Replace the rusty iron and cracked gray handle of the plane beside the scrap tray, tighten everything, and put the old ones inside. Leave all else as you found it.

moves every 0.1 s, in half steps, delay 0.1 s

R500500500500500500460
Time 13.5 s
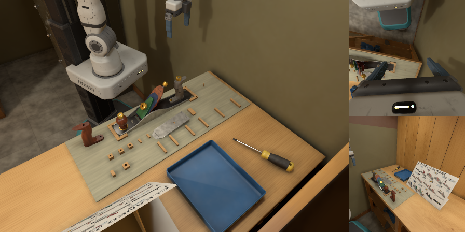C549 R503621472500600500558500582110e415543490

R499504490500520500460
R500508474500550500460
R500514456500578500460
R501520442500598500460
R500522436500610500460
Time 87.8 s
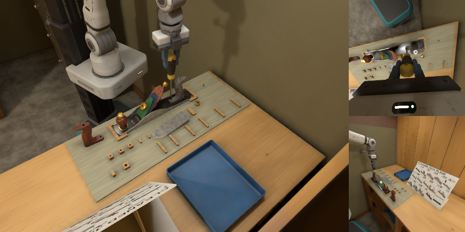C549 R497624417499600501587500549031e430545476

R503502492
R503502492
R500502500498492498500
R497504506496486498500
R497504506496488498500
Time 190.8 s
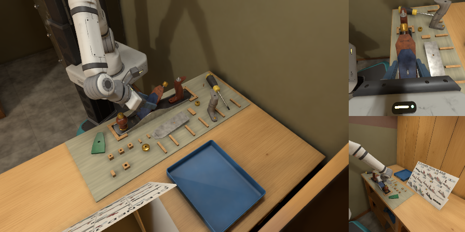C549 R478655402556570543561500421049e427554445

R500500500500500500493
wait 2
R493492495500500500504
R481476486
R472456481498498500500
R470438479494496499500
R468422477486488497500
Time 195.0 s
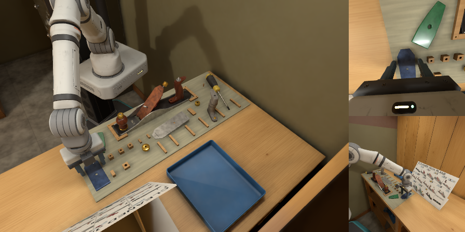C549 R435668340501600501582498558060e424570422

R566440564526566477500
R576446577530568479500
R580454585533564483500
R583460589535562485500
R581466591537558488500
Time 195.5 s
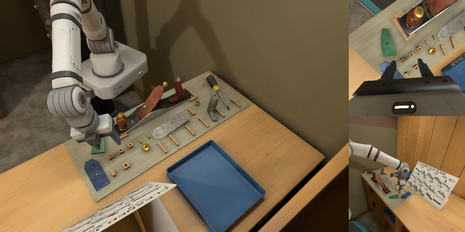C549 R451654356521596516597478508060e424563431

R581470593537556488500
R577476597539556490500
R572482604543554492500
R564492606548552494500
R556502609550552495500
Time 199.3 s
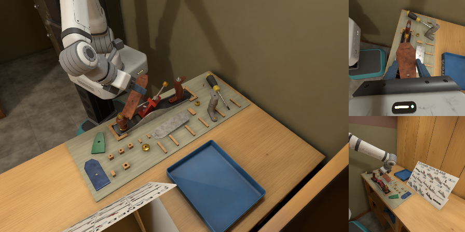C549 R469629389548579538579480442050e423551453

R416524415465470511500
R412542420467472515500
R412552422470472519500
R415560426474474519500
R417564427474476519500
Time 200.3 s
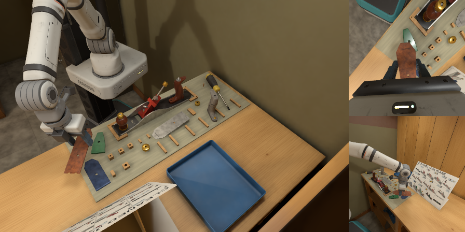C549 R426654351511599509599489494050e417561433

R418570443485476515500
R433560454489480511500
R451548466493486509500
R474540484496492504500
R489534495
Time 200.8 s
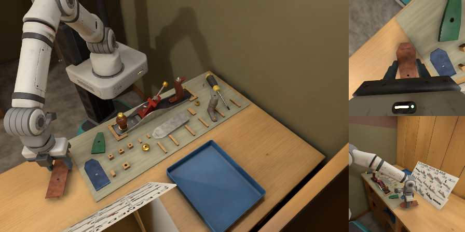C549 R409669339500600501599500512050e412569422

R498520500
hold
hold
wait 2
R502500500500500500510
R502500500500500500509
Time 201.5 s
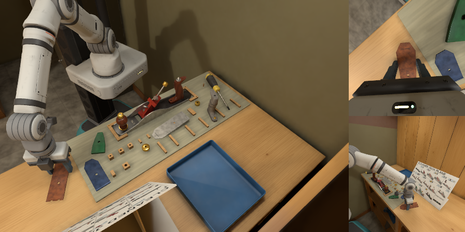C549 R409672339500600501599500512050e412571420

hold
hold
R500490502
R504470504504500500500
R527458514508502501500
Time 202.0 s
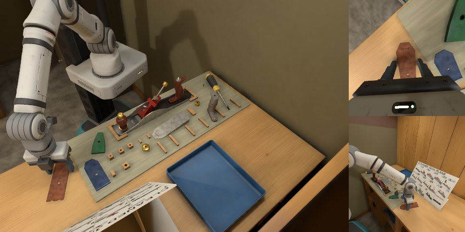C549 R409671339500600501599500512059e412571421

R563462526514502501500
R594472539520502500500
R607482546520504500500
R611486548520504500500
R613488548518504500500
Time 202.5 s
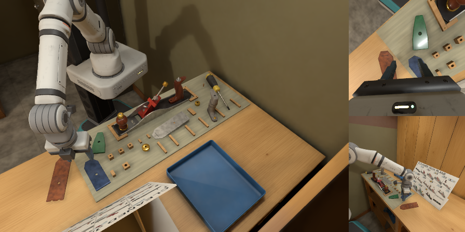C549 R428663347499599515600499509059e420569423

R613490546518502500500
R613492548518502498500
R611494548518502498500
R611496548516504500500
R613496548516504500500
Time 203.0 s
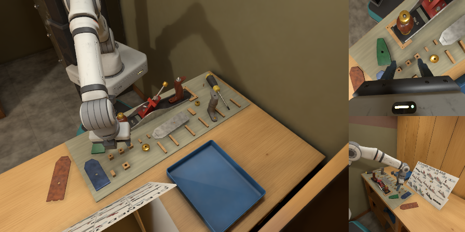C549 R457661359500595530600498507059e432570424

R613496546518502500500
R613496546518502500500
R613500546518502500500
R613498548516502499500
R611500546516504499500
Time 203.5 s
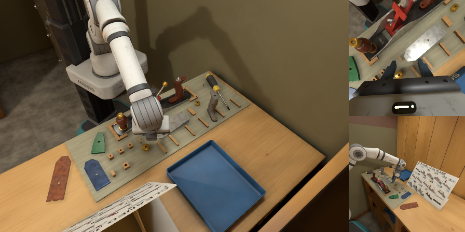C549 R486660371499590543600499505059e446575424

R613502546516504500500
R613504546518504500500
R613504546518502500500
R611506546518502500500
R611508546516504500500
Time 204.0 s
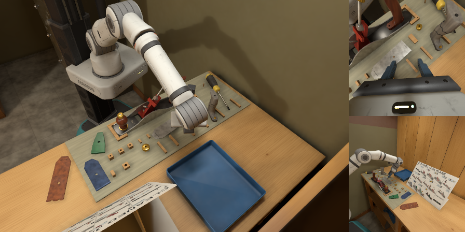C549 R514661383499583556600499502059e461585422

R611510544518504500500
R598510539516502500500
R577512531514502501500
R548508520
R521502508504502500500
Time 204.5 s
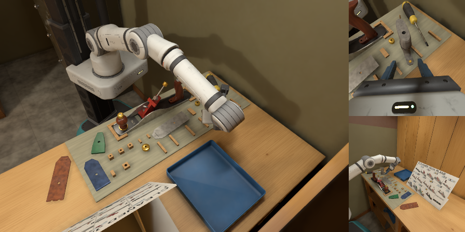C549 R539663393499575566600501500059e476603421

hold
hold
hold
hold
R500500500500500500460
R500500500500500500460
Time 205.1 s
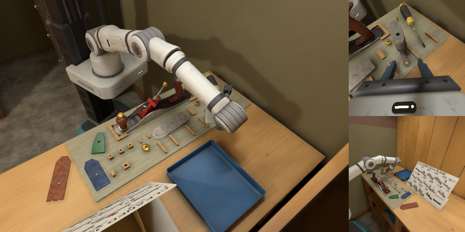C549 R540663393500574567600501500059e478606421

R500500500500500500461
hold
hold
hold
hold
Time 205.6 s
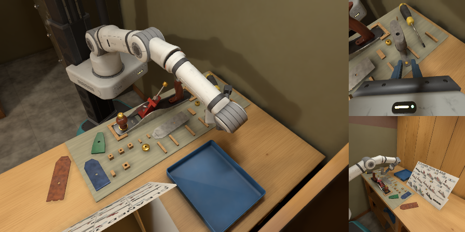C549 R540663393500574567600501500019e478607421

hold
R498500502
R499508508
R497516514
R499514512
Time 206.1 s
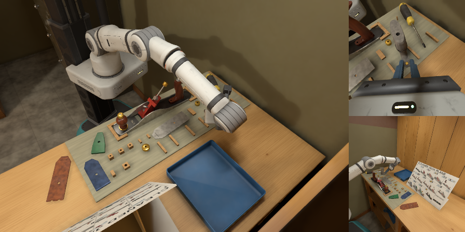C549 R540665394500574567600501500016e478606421

R499506506
hold
hold
R500498500500500500497
hold
hold
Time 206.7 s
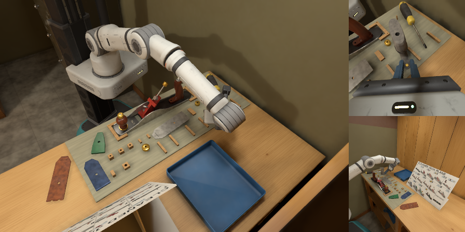C549 R540666395500574567600501500016e478604422

R500500500500500500497
hold
R498500500500500500497
hold
hold
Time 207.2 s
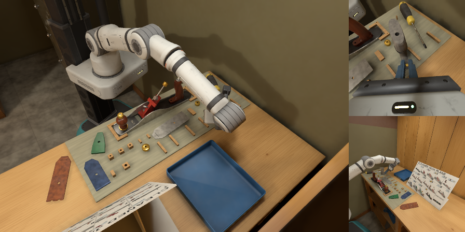C549 R540666395500574567600501500009e478604422

R500496500
R500480500
R498462498
R479448490498498500500
R456446482498494502500
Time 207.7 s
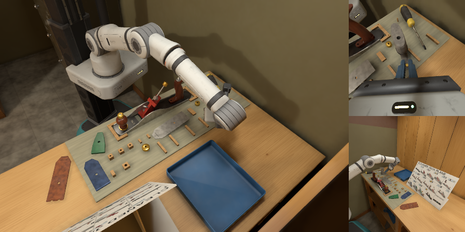C549 R540662395500574567600501500008e477603422

R424446487498488502500
R404450503498482504500
R390466530498476504500
R393488554500474502500
R400512574500470500500
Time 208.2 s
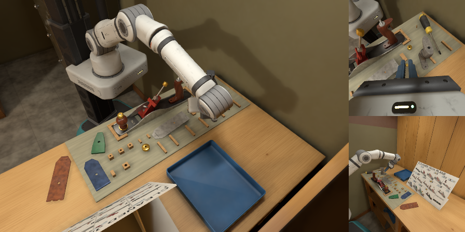C549 R520650395490575565599503511008e468587426

R409524579502468500500
R427530573502468500500
R445530561504472498500
R466528545504482498500
R483526530502492500500
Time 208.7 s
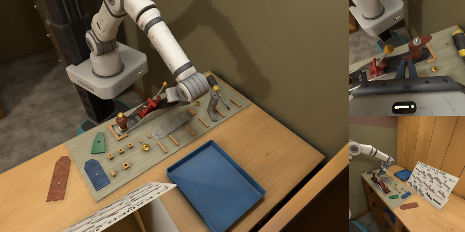C549 R499656413475574562593501536008e460570438

R493518513
hold
hold
hold
R499506506
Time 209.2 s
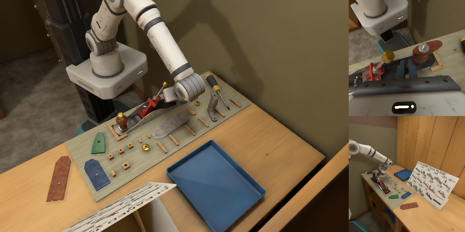C549 R497659417473574562592501539008e460569439

R495514511
R495518509
R498518504
R500518500
R500516500
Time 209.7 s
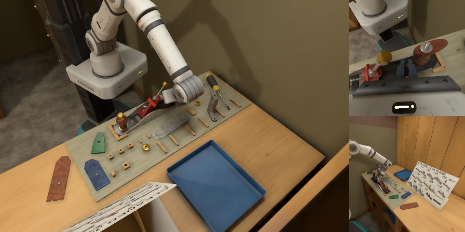C549 R496663418473574562592501539008e460569439

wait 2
R498500500
hold
R500500500498502500500
R500500500500516500500
R500500500500532500500
